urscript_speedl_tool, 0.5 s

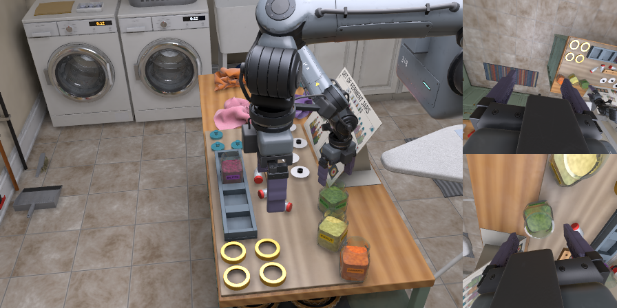R 303 958 1174, 0 100 0, -87 0 -50, 94. L 51 515 612, 0 100 0, -10 0 100, 94. Base. Camera 1121, -2 59 81, 100 3 0

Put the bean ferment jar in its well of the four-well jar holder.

speedl(in_tool([0.003, -0.003, 0.010, 0.00, 0.00, 0.00]), a=5) # right
rq_move(0) # right
speedl(in_tool([0.000, 0.000, 0.000, 0.00, 0.00, 0.00]), a=5) # left
rq_move(0) # left
set_base([0.000, 0.000, 0.000])
